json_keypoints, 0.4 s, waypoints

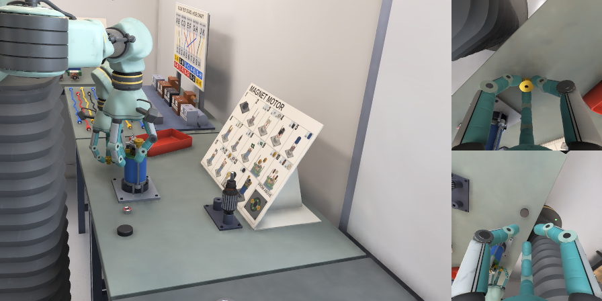R 378 -268 1000, 0 0 -100, -100 -2 0, 30, tips 0 -23 147, 20 11 147, -19 11 146. L 319 124 838, 0 0 -100, -2 100 0, 20, tips 0 18 146, 16 -9 146, -16 -9 146. Base. Camera 391 -1198 1378, 19 91 -36, 98 -18 8
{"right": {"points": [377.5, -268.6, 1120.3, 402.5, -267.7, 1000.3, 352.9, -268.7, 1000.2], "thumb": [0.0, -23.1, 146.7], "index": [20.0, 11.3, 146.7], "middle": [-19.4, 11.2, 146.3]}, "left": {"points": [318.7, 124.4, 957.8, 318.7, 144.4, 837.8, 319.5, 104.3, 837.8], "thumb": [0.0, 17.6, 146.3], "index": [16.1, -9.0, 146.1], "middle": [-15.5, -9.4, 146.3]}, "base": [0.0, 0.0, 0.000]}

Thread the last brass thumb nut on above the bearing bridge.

{"right": {"points": [377.4, -268.4, 1120.4, 402.5, -267.6, 1000.4, 352.7, -268.6, 1000.3], "thumb": [0.0, -22.4, 146.2], "index": [20.4, 11.4, 146.8], "middle": [-18.8, 10.9, 146.1]}, "left": {"points": [326.6, 113.8, 976.1, 326.4, 126.5, 856.1, 327.3, 101.2, 856.1], "thumb": [0.0, 11.7, 143.1], "index": [8.5, -5.4, 142.2], "middle": [-7.7, -4.8, 142.2]}, "base": [0.0, 0.1, 0.000]}
